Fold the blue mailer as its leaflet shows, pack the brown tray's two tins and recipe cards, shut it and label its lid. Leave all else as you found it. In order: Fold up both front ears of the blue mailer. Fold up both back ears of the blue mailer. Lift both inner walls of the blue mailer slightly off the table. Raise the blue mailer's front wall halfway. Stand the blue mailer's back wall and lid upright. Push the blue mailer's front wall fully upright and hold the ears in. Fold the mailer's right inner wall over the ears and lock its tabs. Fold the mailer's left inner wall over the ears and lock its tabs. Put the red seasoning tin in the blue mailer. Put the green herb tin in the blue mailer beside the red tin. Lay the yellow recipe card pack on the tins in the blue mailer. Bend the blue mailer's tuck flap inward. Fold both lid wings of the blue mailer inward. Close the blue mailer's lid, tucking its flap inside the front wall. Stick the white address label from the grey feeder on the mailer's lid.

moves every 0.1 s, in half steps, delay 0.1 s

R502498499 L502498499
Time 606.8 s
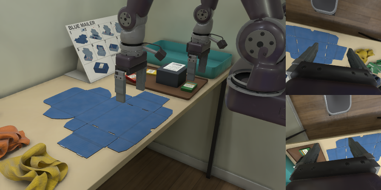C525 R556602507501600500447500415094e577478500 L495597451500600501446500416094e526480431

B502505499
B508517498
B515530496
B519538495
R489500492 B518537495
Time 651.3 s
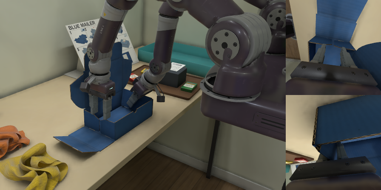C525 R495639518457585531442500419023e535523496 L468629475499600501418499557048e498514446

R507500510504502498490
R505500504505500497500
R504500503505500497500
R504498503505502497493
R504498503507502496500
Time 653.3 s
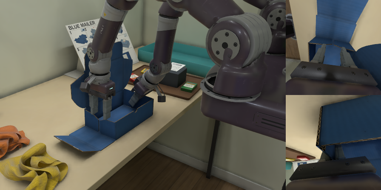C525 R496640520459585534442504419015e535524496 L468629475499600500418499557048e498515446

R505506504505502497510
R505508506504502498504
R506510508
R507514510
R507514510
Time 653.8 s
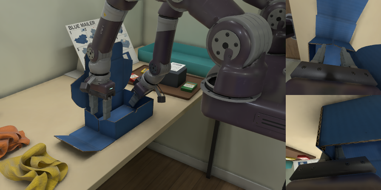C525 R497640521460584536441506419020e534524496 L468629475499600501418498557048e498515446

R508512507502500499500 L504508498
R508514507
R508518507
R508520507
R508520507
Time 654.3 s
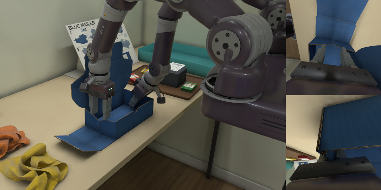C525 R497641521461585536441507420020e534525496 L468629475499600501418498557048e498515446

R508520507
R505518506
hold
R505516504
R504516503501498506500
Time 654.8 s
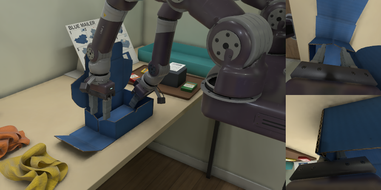C525 R497642521462585536441508420020e534526496 L468629475499600501418498557048e498515446

hold
hold
hold
R501504502501498506500
R496494500 L504508500
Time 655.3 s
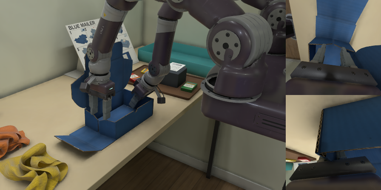C525 R497642521461586535441506420020e534526497 L468629475499600501418498557048e498515446

R496490500499498507500 L504510500
R497488499
R500492500500500504500
hold
hold
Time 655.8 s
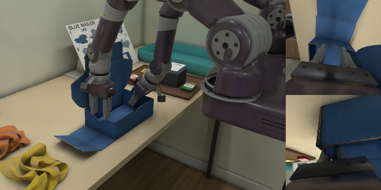C525 R496640521458585533441503419020e535524497 L468629475499600500418499557048e498515446

R500500500500500500480
hold
hold
R503498501
hold
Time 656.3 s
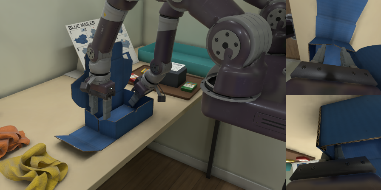C525 R496640521458585532442502419013e535524497 L468629475498600500418499557048e498515446

R504498503504502498500
R504498503505502497500
R505498504507502496500
R505498504506502495500
R505500504508502494500
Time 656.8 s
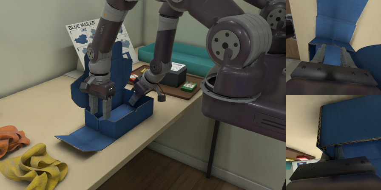C525 R496639521458584534442504419013e535523497 L468629475499600501418498557048e498515446

R505504506
R505506504
R505508504
hold
R505506504505502497510
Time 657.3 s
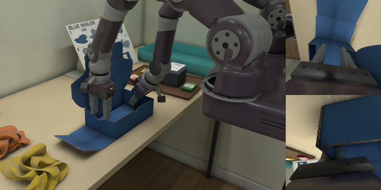C525 R496640521459584535442506419014e534524496 L468629475499600501418498557048e498515446

R506506508505502497507
R507506510504502498500
R506504508
R506506508
R506510508
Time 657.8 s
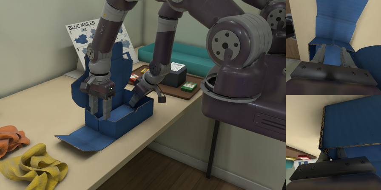C525 R497641522460584536441507419023e534525497 L468629475499600501418498557048e498515446

R507512510
R507516510
R508518507
R506522508
R506524508
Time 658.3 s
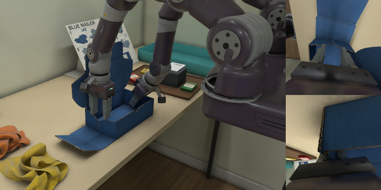C525 R497641522461584536441507419023e534525497 L468629475499600501418498557049e498515446

hold
R505522506
R505518504501500502500
R501516502500500504500
R501516502
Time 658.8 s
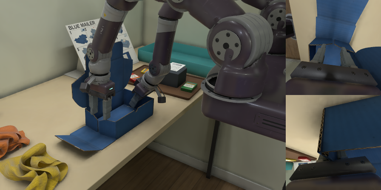C525 R497642522461585535441507419023e534526498 L468629475499600501418498557049e498515446

hold
hold
R499506503502498504500 L504502500
R498498501 L504498500
R496492500502500508500 L504496500
R495490498500500509500
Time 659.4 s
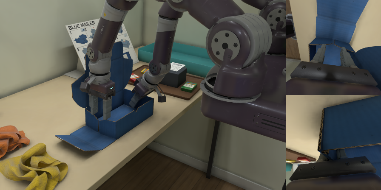C525 R497642522461586533442505419021e535525498 L468629475499600500418499557048e498514446

R499492498 L504500498
hold
hold
R502498499
hold
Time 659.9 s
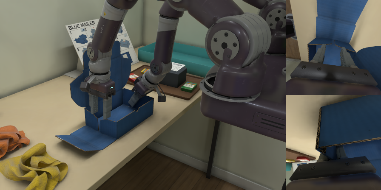C525 R496640522458584533442502419021e535524498 L468628475499600501418499557049e498514446

R502498499500500500479
hold
hold
hold
hold
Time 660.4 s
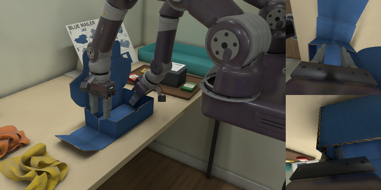C525 R496640522457584532442502419013e536524498 L468628475499600501418499557048e498514446

R503498501504502498500
hold
R503500501
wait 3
R502500504504502498508
R503500505505502497500
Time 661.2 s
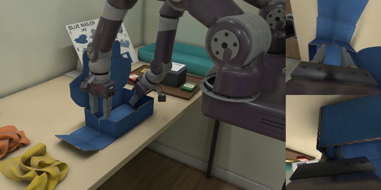C525 R496640522458584533442502419013e535524498 L468628475499600500418499557048e498514446

R503502505504502495500
R504506503
R504508503504500498500
R504510503
R504514503
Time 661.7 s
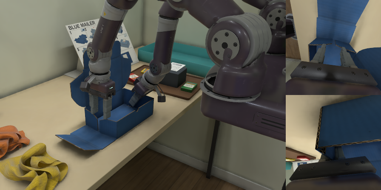C525 R496641522459584534442505419015e535525497 L468628475499600501418499557048e498514446

R504516503
R505520504
R505522504
R505524504
R505524504
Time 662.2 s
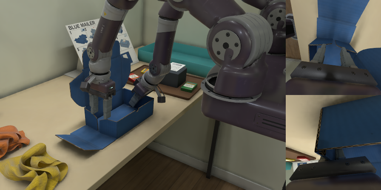C525 R497641522460585534442506419015e535526498 L469628475499600501418499557049e498514446

hold
R505520506503500501510
R507520510504500500504
R509518513506500499500
hold
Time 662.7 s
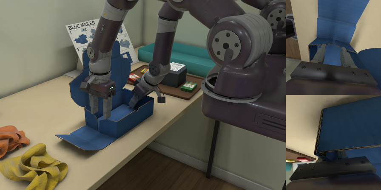C525 R497642522461586534442506419019e534526498 L469628474499600501418499557048e498514446

R507516510505500504500
R503514505503500505500
R502512504501498506500
R501512502501498506500
R502512504
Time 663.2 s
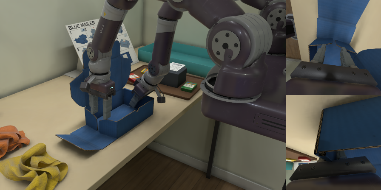C525 R497642523462586535441507419019e534526498 L469628474499600501418499557048e498514446

hold
hold
R501510506501498506500 L502468499
R500506504499498507481 L503436494500500500477
R497506504499498507500 L508432477
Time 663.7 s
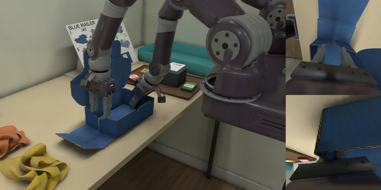C525 R497642523461586534441505419020e535526498 L469624474499600501418499557048e498512446

R498508501499498507500 L515450460500500500460
R500508500 L519462450500500500475
L519468450
R501508502504500503500 L510480468
L505494488
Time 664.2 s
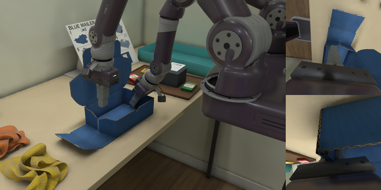C525 R497642523459586532442502419013e536526499 L472612463498600501418498557000e502498438

hold
L501498502
hold
hold
hold
hold
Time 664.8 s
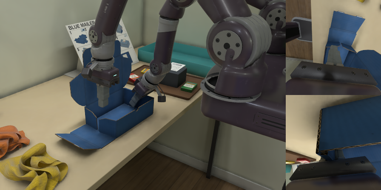C525 R497642523459585531442502419013e536526499 L472612463499600501418499557000e502497437

L501498502
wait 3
L500500500500498500500
L491502496502492504500
L475506486505482509500
L457510478507468514500
L441514470510454519500
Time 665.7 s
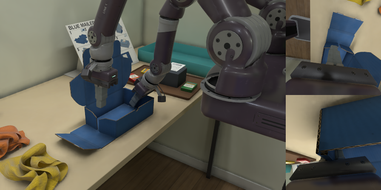C525 R497642523459585531442502419013e536526499 L470613462496600502414495551000e501497436

L431514464516444521500
L427512459524436524500
L426510458532430522500e474514459
L429506460540428520500e472516456
L437504461546428514500e472516451
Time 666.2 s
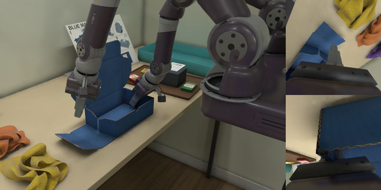C525 R497642523459585531442502419013e536526499 L451616452475596512403475498000e495500428

L447500464552432509500e476516450
L460494471556438502500e479516452
L474492477555444498500e482516453
L486492482551454494500e487512457
L493490488545464490500e490510464
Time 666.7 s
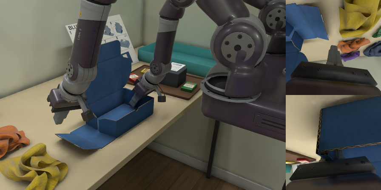C525 R497642523459585531442502419013e536526500 L438616443456583534426488434000e489504415

L497492490536472490500e494510471
Re496512497 L499492494526482493500e497508481
L501494497514490497500
hold
hold
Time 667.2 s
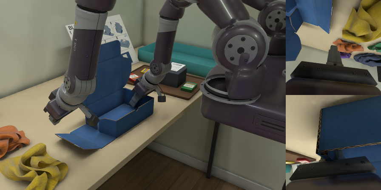C525 R497642523459585531442502419013e536526500 L437615441452575546443514419000e487506409

hold
hold
L502540508497504490500
L503582514494506480500
L502598517493506479500
L503590514494506480500
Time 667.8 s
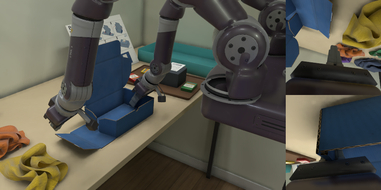C525 R497642523459585531442502419013e536526500 L437623442459579546442517420000e483513410

L507574512
L512552514500500496510
L522512525506500495508
L528476535513500491500
L529464539520500487500
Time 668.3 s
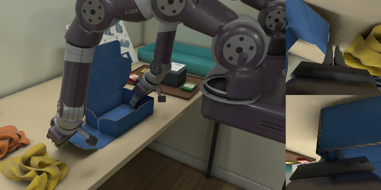C525 R497642523459585531442502419013e536526500 L439639447469583547443523421009e479526414

L529470539526500482508
L525482534527500479500
L522496529524502481500
L518518522515502490500
L516538517
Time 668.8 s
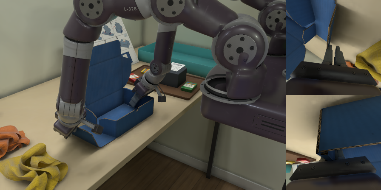C525 R497642523459585531442502419013e536526500 L445633456481575563448547429012e478524413

L511542512
L510534511
L508518507
L506506503500500500517
L505494502
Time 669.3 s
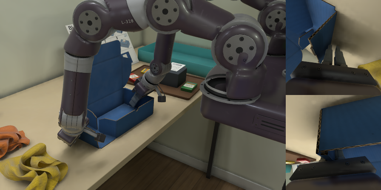C525 R497642523459585531442502419013e536526500 L447641458482573566449550430012e477533414

L504484500500500500528
L506474503
L509468509503502496518
L517466520506502495500
L524470533510500493508
